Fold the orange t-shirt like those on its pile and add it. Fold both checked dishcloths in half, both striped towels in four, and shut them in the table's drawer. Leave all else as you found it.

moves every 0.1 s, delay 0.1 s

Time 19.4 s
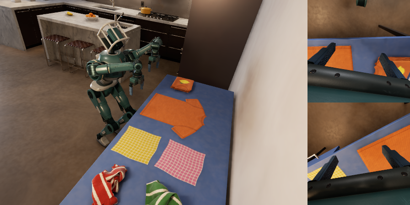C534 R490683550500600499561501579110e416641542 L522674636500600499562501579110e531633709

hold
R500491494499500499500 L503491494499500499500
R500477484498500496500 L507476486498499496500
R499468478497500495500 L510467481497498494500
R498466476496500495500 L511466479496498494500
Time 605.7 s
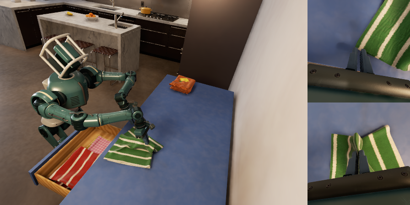C534 R515705443535593486462500408005e422664437 L488717497543589482462500408008e476669581

L487490474501500503522
L486493471501500503500
L487495469501500503516
L487498468501500504500
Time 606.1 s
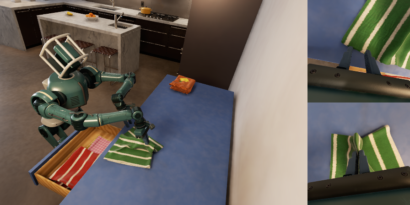C534 R515705443535593486462500408005e422664437 L482713487539591484462500408031e475667569

L488500468501500504514
L489502469501500503500
L491502470501500502508
L492502476501500502500
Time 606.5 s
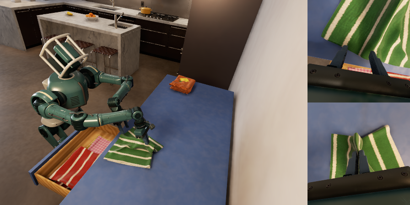C534 R515705443535593486462500408005e422664437 L476713473534593486462500407054e471666554

L494502483500500502500
L498501491
hold
L500500500
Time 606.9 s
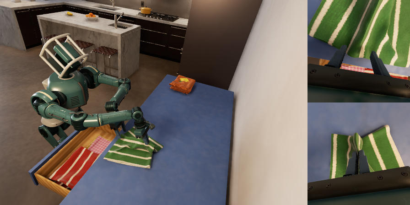C534 R515705443535593486462500408005e422664437 L474714465531594487462500407060e468667546

hold
L501501500500500500503
L502505499
L502508498500500500504
L503510497
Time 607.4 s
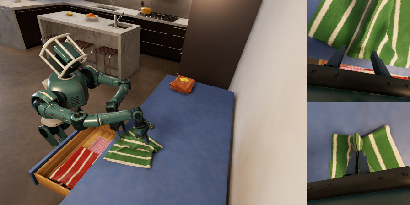C534 R515705443535593486462500408005e422664437 L474715465531594487462500407063e468667546

L503510497501500500503
L503509497
L502508498
L502507499
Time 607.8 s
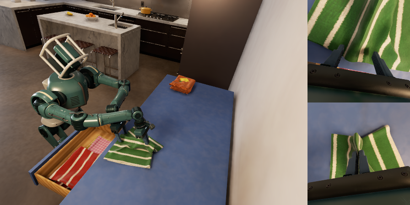C534 R515705443535593486462500408005e422664437 L475719463531594488462501407070e467669544

L501506499
L500506500
L499506500
L500505500
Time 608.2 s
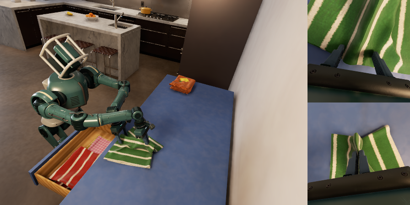C534 R515705443535593486462500408005e422664437 L476722463532594488462501407070e467671544

L500505500
hold
hold
hold
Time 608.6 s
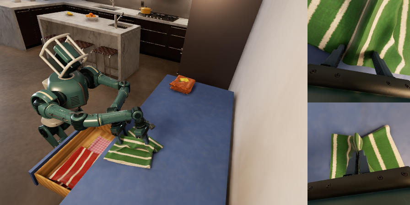C534 R515705443535593486462500408005e422664437 L476723463532594487462500407070e467672544

L500502500500500500494
hold
hold
hold
L500502501501500500492
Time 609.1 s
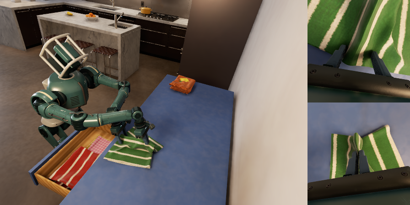C534 R515705443535593486462500408005e422664437 L475723463532594487462500407064e467672544

hold
L500501500
hold
hold
L500502500500500500495
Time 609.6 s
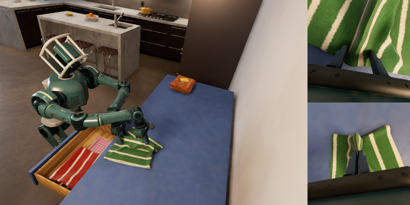C534 R515705443535593486462500408005e422664437 L475723463532594487462500407056e467672544

hold
hold
hold
L500501501501500500493
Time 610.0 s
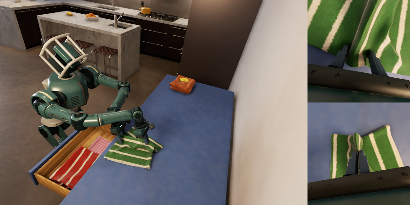C534 R515705443535593486462500408005e422664437 L475723463532594487462500407051e467672544

hold
L501501500
hold
hold
L500501500500500500495
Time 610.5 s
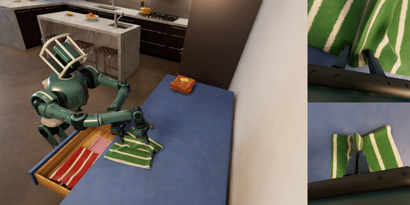C534 R515705443535593486462500408005e422664437 L475723463532594488462501407045e467672544

hold
hold
hold
L500501500500500500493
hold
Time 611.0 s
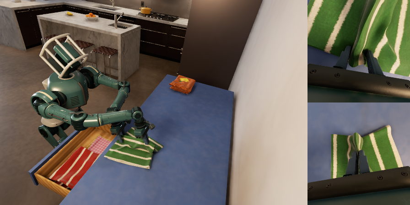C534 R515705443535593486462500408005e422664437 L475723463532594487462500407035e467672544

hold
hold
L500501500501500500494
hold
hold
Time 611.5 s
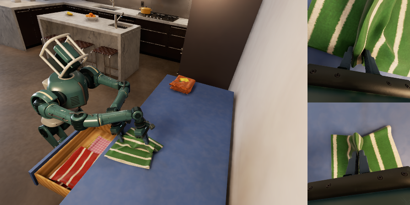C534 R515705443535593486462500408005e422664437 L475723462532594488462501407027e467672544

hold
L501501500500500500494
hold
hold
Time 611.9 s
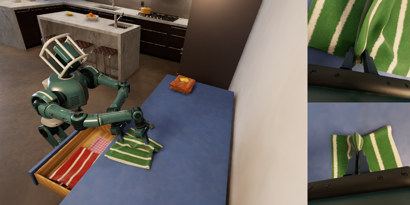C534 R515705443535593486462500408005e422664437 L475723462532594488462501407021e467672544

hold
L500501500500500500493
hold
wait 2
L500501500500500500494
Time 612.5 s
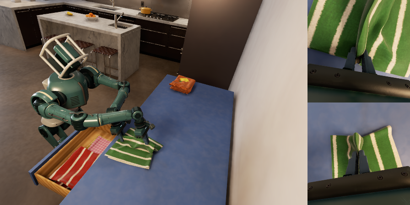C534 R515705443535593486462500408005e422664437 L475723462532594487462501407016e467672544

L500500500
L501500501500500500496
L501499501
L500499500
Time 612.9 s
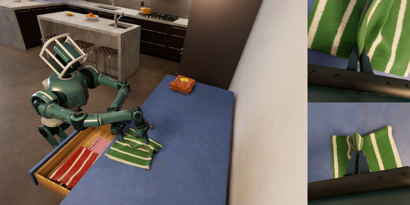C534 R515705443535593486462500408005e422664437 L475723462532594487462500407007e467672544

L500499500
L500499500
L500499500
hold
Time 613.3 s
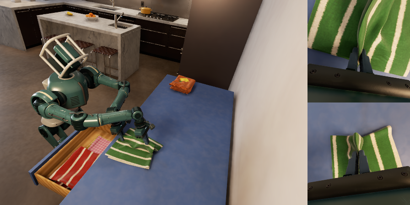C534 R515705443535593486462500408005e422664437 L475723463532594487462501407007e467672544

hold
R499496500500502500500 L500495500500501500500
R499492499500503500500 L499490500500502500500
R499489499500504500500 L498487501499502500500
R498488499500505500500 L498486501500502501500
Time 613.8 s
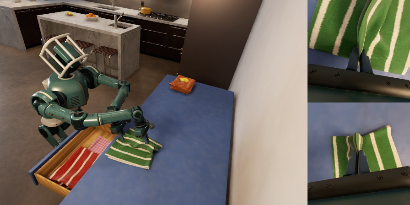C534 R515703443535593485460500409005e422663437 L475720463532594487461501408007e467670544

R497486499500505500500 L498484502500502500500
R497483498500505500500 L497481502500503500500
R495481498500506500500 L496480503500503500500
R494478499500507500500 L496478502500504500500
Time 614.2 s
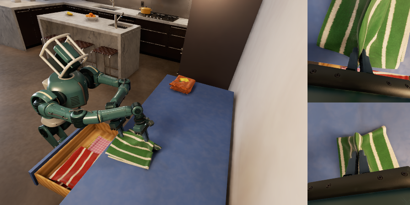C534 R513697442533593482453500412005e422660438 L474713463531594485457500410007e468667546

R492475498500507501500 L496475503500504500500
R490472498500507501500 L495473504500505500500
R488471498500508500500 L494469506500507500500
R487471497500508500500 L494466508500508500500
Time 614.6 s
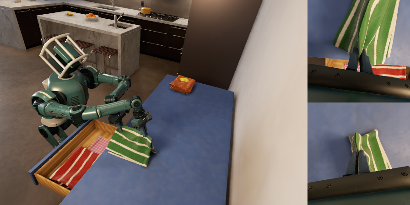C534 R510686442531593479444500417005e421654439 L472702465530594483452500413007e468661548

R486475497500508500500 L494465509500509500500
R486481497500509500500 L494465511500510500500
R486487497500510500500 L495470511500510501500
R486491498500511500500 L497477511501510501500
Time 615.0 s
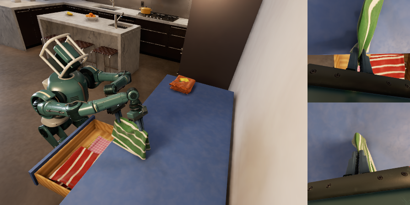C534 R504675441528593475433500425005e418648438 L470687469528594479440500420007e468654552

R485493498500511500500 L498484510501510500500
R485494497500510501500 L498490509500511500500
R485494497500511501500 L498493509500512500500
R485495498500511500500 L499494509500512500500
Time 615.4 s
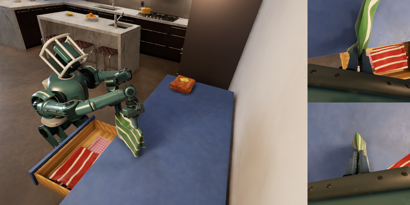C534 R497672440524593471422500437005e416646435 L468679474524594475428500431007e469652557

R484496498500511500500 L499494509500511500500
R484496497500511500500 L499495509500511500500
R485496498500510501500e493492497 L500496509500512501500
R486497499500510501500e492489498 L500496509500512501500
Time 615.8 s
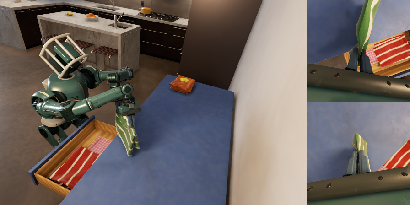C534 R490670439519593467413501451005e413644432 L468676478519594471417500445007e471652562

R486497500500511500500e492488498 L501496509500511500500
R486498500500511500500e492488499 L501497508500511500500
R487498501500511500500e492488501 L501498508500512500500
R488499502500510501500e493488502 L502498508500512500500
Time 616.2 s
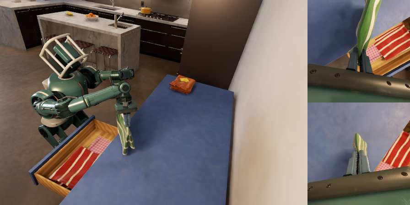C534 R484669439513593465406500466005e409639431 L469675482513594468408500460007e473654567

R489499503500510501500e494488503 L503498508500511500500
R489500503500511500500e495488504 L503499507500511500500
R490500503500511500500e495489505 L504500507500512500500
R490500503500511500500e495489505 L505500506500512500500
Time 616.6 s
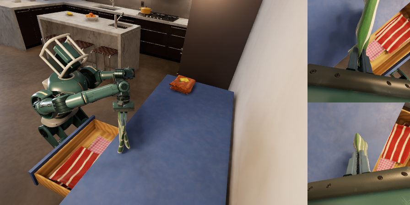C534 R479668440507593463402500482005e406634433 L470674485508594466403500477007e474656570

R490499504500511500500e497492504 L505500505500512500500
R490499504500510500500e497492505 L506500505501511500500
R491500504500510501500e496491506 L507500505501511500500
R491500504500511501500e498493505 L508500504500512500500
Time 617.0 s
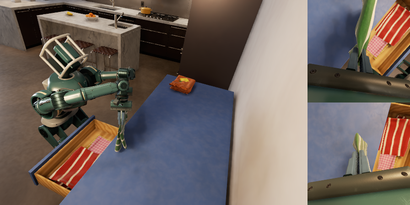C534 R474668442501593462400500499005e405630435 L472674487502594466400500495007e474658573

R491500504500511500500e499496502 L509500503499511500500
R492500504500510500500e498498501 L508500503500510500500
R492500503500509500500e498497503 L508500502500510500500
R493500503500509500500e498495504 L508500501500510500500
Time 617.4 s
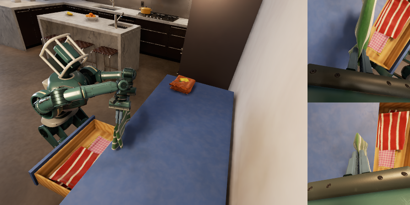C534 R471668443495593463401500515005e404627436 L476674489496594466401500512007e475659573

R494500503500508500500e498494505 L508500502500509500500
R495500503500507500500e498495505 L508500502500508500500
R495500503500507500500e499497503 L507501501500507500500
R495499502500506501500 L506500500500506500500
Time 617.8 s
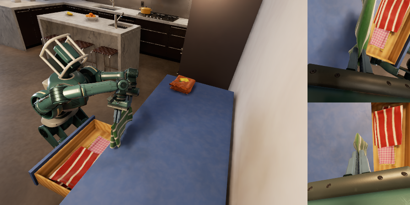C534 R468668445490593464404500527005e403625438 L480674489491594467404500526007e475660572

R496500502501505501500 L506500500500506500500
R497500502500505500500 L506500501500505500500
R497500502500504500500 L505500501500504500500
R497500502500503500500 L504499500500504500500
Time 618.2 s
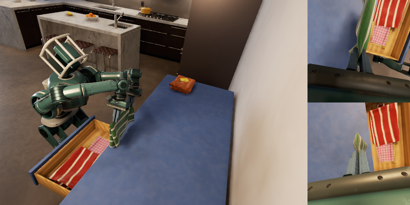C534 R466668446487593465406500535005e403625439 L482674490488594468406500535007e475660571

hold
R500500500
hold
hold
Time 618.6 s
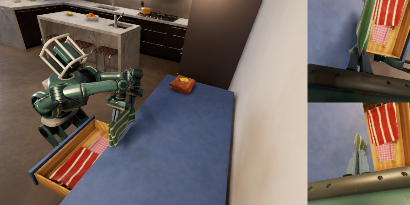C534 R466668446486593465407500538005e403625439 L483674489487594468408500538007e474660570

hold
B498499500
B489495500
B476489500
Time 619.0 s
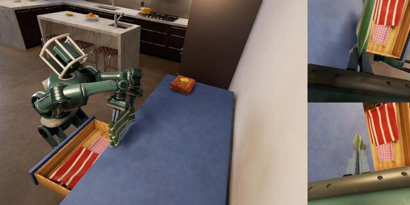C534 R465668446486593465407500538005e403625439 L483674489487594468408500538007e474660570

B463484500
B453480500
B449478500
B449478500
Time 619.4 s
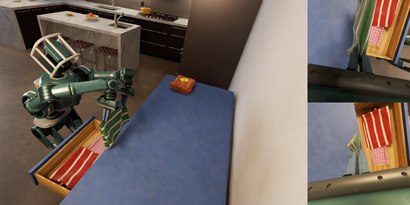C534 R449668446486593465407500538005e387625438 L467674489487594468408500538007e458660570

B454480500
B463484500
B475489500
B489495500
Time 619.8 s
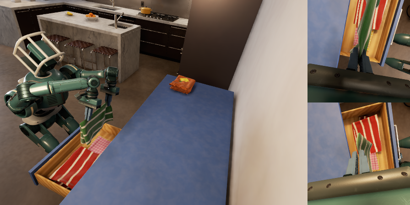C534 R426668446486593465407500538005e364625438 L444674489487594468408500538007e436660570

hold
hold
hold
hold
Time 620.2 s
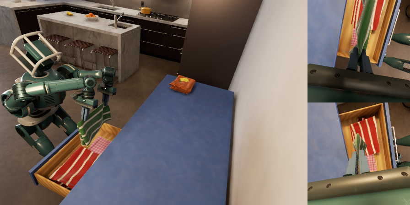C534 R424669446486593465407500538005e361625438 L442674489487594468407500538007e433660569

hold
hold
hold
hold
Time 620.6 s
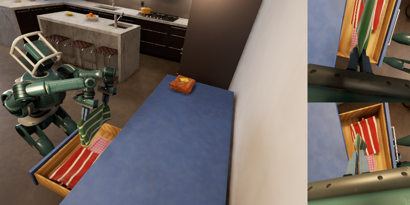C534 R424668446486593465407500538005e361625438 L442674489487594468408500538007e433660569

hold
hold
hold
hold
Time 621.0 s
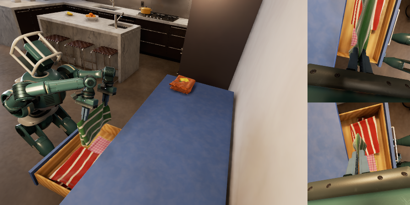C534 R424668446486593465407500538005e361625438 L442674489487594468408500538007e433660569

hold
hold
hold
hold
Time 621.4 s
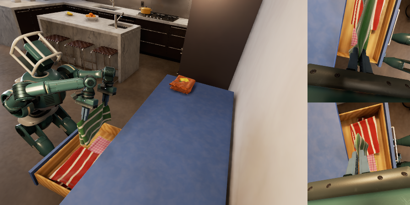C534 R424668446486593465407500538005e361625438 L442674489487594468408500538007e433660569

hold
hold
hold
hold
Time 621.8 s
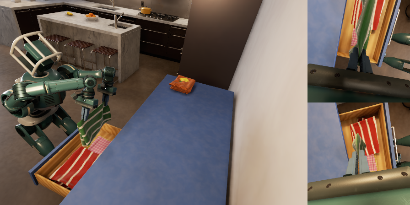C534 R424668446486593465407500538005e361625438 L442674489487594468408500538007e433660569

hold
hold
hold
hold
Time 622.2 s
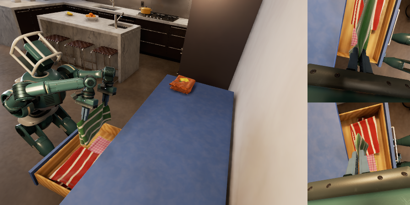C534 R424668446486593465407500538005e361625438 L442674489487594468408500538007e433660569

hold
hold
hold
hold
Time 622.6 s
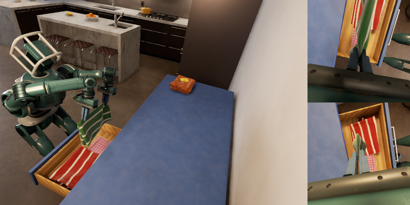C534 R424668446486593465407500538005e361625438 L442674489487594468408500538007e433660569

hold
hold
hold
hold
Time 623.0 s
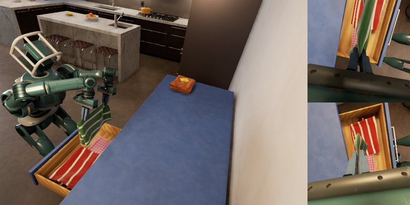C534 R424668446486593465407500538005e361625438 L442674489487594468408500538007e433660569

hold
hold
hold
hold
hold
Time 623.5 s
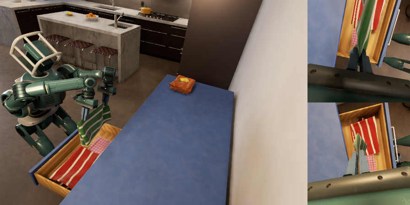C534 R424668446486593465407500538005e361625438 L442674489487594468408500538007e433660569

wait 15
R500504500 L500504500
R500509500 L500509500
R500514500 L500514500
R500517500500500499500 L500517500500500499500
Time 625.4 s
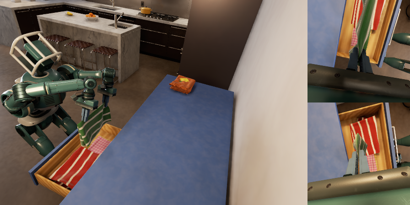C534 R424671446486593465407500538005e361625437 L442677489487594468407500538007e433661570

R501520500 L501520500
R501522499 L501522500
R501523499499500499500 L501524500499500500500
R501524499 L501524499499500499500
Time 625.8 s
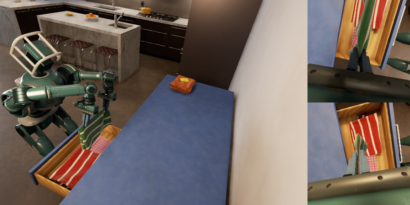C534 R424680445487593465407501538005e362628435 L442686489488594468407501538007e434666572

R501523500 L501523499
R501522499500501499500 L501522499
R502522499 L502522499500500499500
R502522499500500499500 L502522499
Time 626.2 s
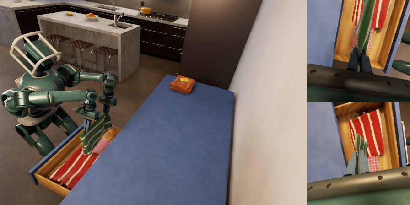C534 R425690445488593465408503538005e363631433 L443696488489594467407502538007e435672574

R503521499499500499500 L503521499500501498500
R504520498499500498500 L504520498499501498500
R507520497499500497500 L507519497499500497500
R511519496499500496500 L511519497499500497500
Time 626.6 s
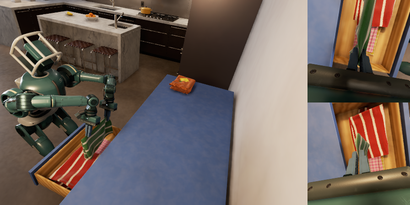C534 R426700444490593463408505538005e365634431 L444706487491594467408505538007e435677576

R514517495499500496500 L514518495498500496500
R515516494499500497500 L515517495498500496500
R515514494499500497500 L515514495499500497500
R513512495499500497500 L513511495499500498500
